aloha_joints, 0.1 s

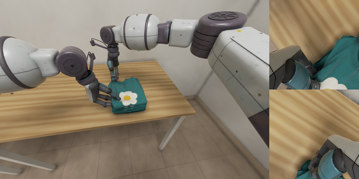R joints 136 19 -102 78 104 -87 63, 772 36 896, -64 5 -77, 76 -9 -64, 0, tips 21 49 153, 31 63 155, 6 53 150. L joints 137 49 -101 126 100 -70 160, 585 30 889, -6 -78 -62, -5 -62 79, 1, tips 21 -43 155, 30 -65 156, 6 -63 155. Torso joints 291. Base. Head -10 42. Camera 257 -14 1247, 73 -13 -67, -17 -98 0
[2.400, 0.860, -1.762, 2.201, 1.747, -1.219, 2.794, 0.00, 0.021, -0.043, 0.155, 0.030, -0.065, 0.156, 0.006, -0.063, 0.155, 2.380, 0.334, -1.773, 1.356, 1.807, -1.513, 1.095, 0.00, 0.021, 0.049, 0.153, 0.031, 0.063, 0.155, 0.006, 0.053, 0.150, 0.291, 0.000, 0.000, 0.000, -0.174, 0.733]

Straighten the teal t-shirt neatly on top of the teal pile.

[2.400, 0.860, -1.762, 2.202, 1.747, -1.219, 2.794, 0.00, 0.022, -0.054, 0.152, 0.029, -0.057, 0.153, 0.006, -0.060, 0.154, 2.380, 0.331, -1.772, 1.347, 1.806, -1.515, 1.089, 0.00, 0.026, 0.083, 0.138, 0.028, 0.038, 0.143, 0.007, 0.050, 0.149, 0.291, 0.000, 0.000, 0.000, -0.174, 0.733]
